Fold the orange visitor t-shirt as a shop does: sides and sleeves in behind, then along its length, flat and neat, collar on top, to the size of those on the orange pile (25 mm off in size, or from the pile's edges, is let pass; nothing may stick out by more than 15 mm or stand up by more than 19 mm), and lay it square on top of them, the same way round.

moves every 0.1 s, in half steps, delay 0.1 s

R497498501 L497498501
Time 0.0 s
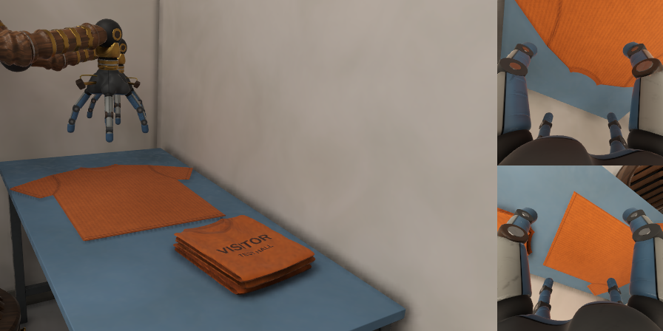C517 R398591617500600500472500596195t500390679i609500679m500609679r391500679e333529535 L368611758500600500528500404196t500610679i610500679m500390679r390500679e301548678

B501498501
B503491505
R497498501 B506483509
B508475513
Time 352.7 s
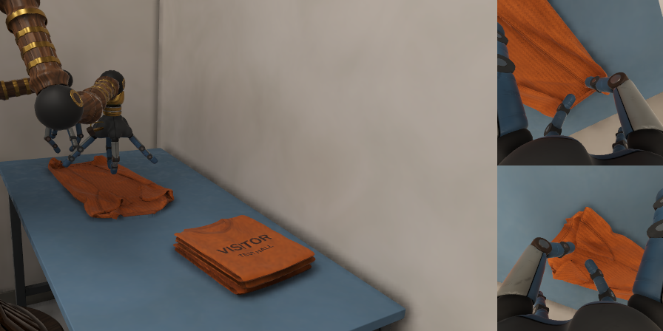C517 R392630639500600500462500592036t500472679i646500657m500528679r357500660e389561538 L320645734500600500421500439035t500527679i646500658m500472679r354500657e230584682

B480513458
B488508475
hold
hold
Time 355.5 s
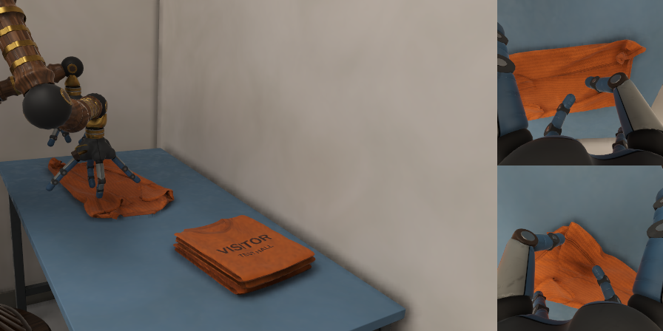C517 R380651639500600500450501586085t500448679i646500657m500552679r357500660e383561538 L337630717501600500406501533035t500527679i646500658m500472679r354500657e242586682

R493522508502494501500 L511494487499528497500e510500495
R493522506500494500500 L510496485497528497500
R493522506 L509496486497528497500
R495520502500498500500e493508508 L511496487498528495500e512502485
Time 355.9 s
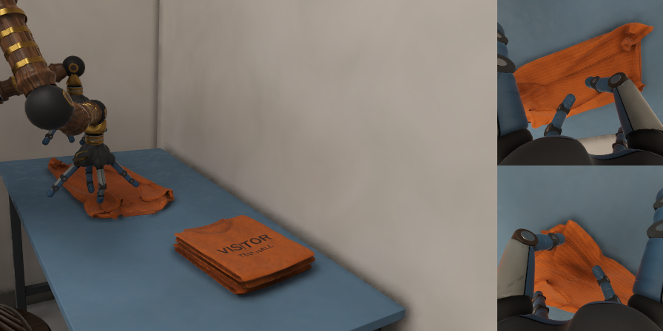C517 R379656641500600500446500584085t500448679i646500657m500552679r357500660e383562539 L340629714502600498414503551035t500527679i646500658m500472679r354500657e243586682

R497518501e492508505 L509496486498528495500e513502482
R497518501 L509496486498528495500
R497516501 L511496487498530495500
R497516501 L511498487495528496500
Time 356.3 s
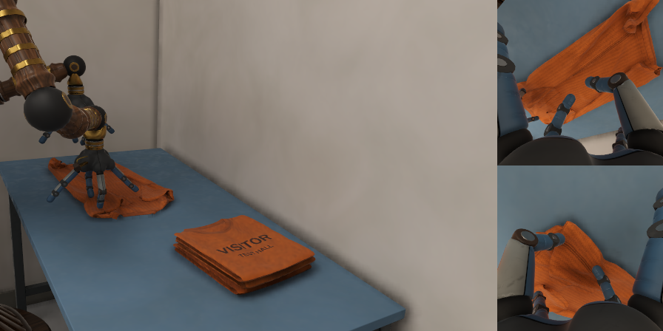C517 R379660641500600500446500584085t500448679i646500657m500552679r357500660e382563541 L343628711505600496428507569035t500527679i646500658m500472679r354500657e245586680

R497516501 L509498486495528496500
R497514501 L509498486495528496500
R498512499 L509498486495528496500
R499510497 L509500488495526496500
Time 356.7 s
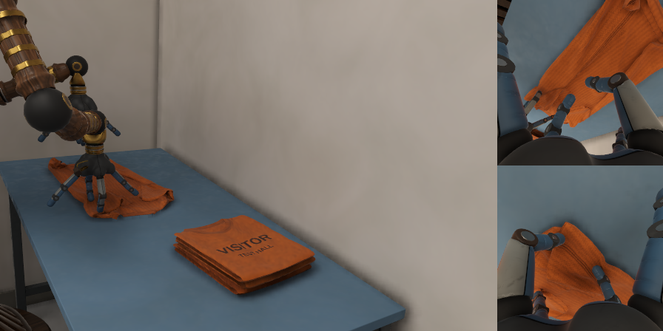C517 R379664642500600500446500584085t500448679i646500657m500552679r357500660e381564542 L346628708506599490446512583035t500527679i646500658m500472679r354500657e248586676

R498506499 L504500491
L499498497500504500500
hold
hold
